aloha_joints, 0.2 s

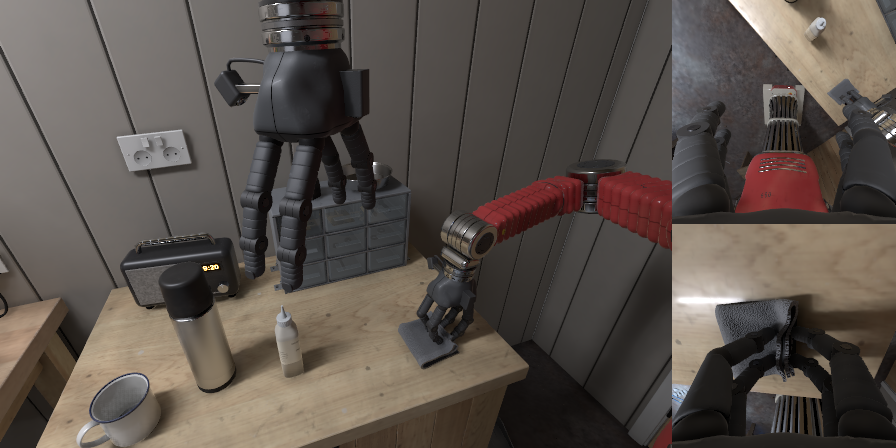R joints 67 73 -75 129 -104 80 10, 384 -298 899, 8 8 -99, -69 -71 -12, 17, tips 18 -17 147, 18 16 147, -18 14 147, -18 -15 147. L joints 141 8 -109 70 -43 98 -33, 472 3 1295, 0 0 -100, 0 -100 0, 126, tips 18 74 147, 18 -74 147, -18 -74 147, -18 74 147. Torso joints 445. Camera 325 230 1445, 44 -76 -48, -88 -47 -5
[2.453, 0.137, -1.903, 1.224, -0.743, 1.702, -0.571, 1.00, 0.018, 0.074, 0.147, 0.018, -0.074, 0.147, -0.018, -0.074, 0.147, -0.018, 0.074, 0.147, 1.164, 1.270, -1.316, 2.258, -1.815, 1.394, 0.178, 0.14, 0.018, -0.017, 0.147, 0.018, 0.016, 0.147, -0.018, 0.014, 0.147, -0.018, -0.015, 0.147, 0.445]

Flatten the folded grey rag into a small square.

[2.453, 0.136, -1.903, 1.223, -0.743, 1.703, -0.571, 1.00, 0.018, 0.074, 0.147, 0.018, -0.074, 0.147, -0.018, -0.074, 0.147, -0.018, 0.074, 0.147, 1.187, 1.209, -1.321, 2.227, -1.805, 1.482, 0.206, 0.06, 0.018, -0.012, 0.147, 0.018, 0.011, 0.147, -0.018, 0.008, 0.147, -0.018, -0.009, 0.147, 0.445]
